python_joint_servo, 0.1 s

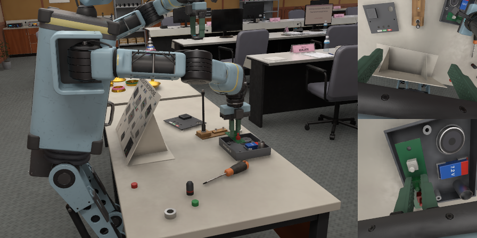R joints 100 13 -112 62 97 -68 -43, 568 -109 79, 1 0 -100, 100 4 1, 13. L joints 121 18 -73 77 -78 115 -116, 481 90 464, 0 0 -100, 0 -100 0, 110. Torso joints 492. Base. Camera 39 -1337 608, 22 92 -33, 97 -25 -4
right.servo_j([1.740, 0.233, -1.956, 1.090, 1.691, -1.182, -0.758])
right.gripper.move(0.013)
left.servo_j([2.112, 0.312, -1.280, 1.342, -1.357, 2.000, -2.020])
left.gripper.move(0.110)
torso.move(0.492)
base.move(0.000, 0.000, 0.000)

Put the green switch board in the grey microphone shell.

right.servo_j([1.722, 0.227, -1.957, 1.074, 1.684, -1.172, -0.764])
right.gripper.move(0.000)
left.servo_j([2.112, 0.311, -1.280, 1.341, -1.357, 2.000, -2.021])
